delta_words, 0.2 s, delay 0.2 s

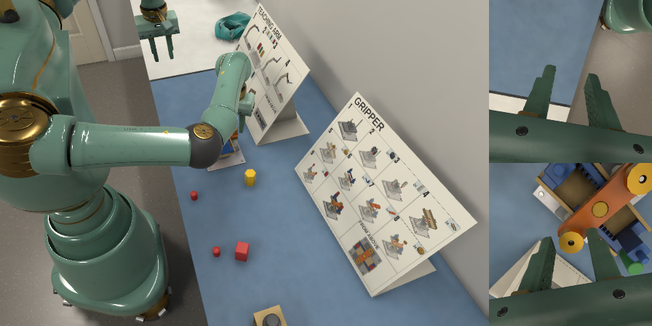R -30 738 754, -1 100 -1, -97 -1 24, 35. L -238 588 900, 0 100 1, -95 0 -31, 33. Base. Camera 847, 0 77 64, 100 0 0

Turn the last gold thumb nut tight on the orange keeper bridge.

R right 2 down 1 tipaway 1 ccw 31 close 1 L right 0 B500500500
